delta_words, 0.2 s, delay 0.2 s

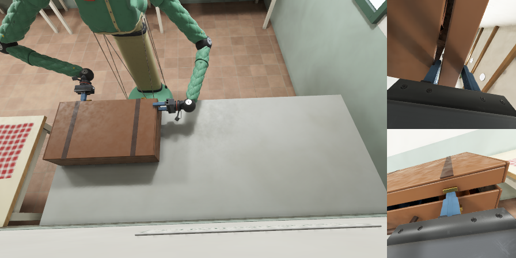R -745 976 670, 4 18 -98, -100 0 -4, 0. L -256 956 619, -100 0 -3, 0 -100 -6, 49. Base. Camera 1894, -2 90 43, 100 2 0

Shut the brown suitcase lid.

R up 2 tipaway 0 L right 22 tipnear 1 B500500500
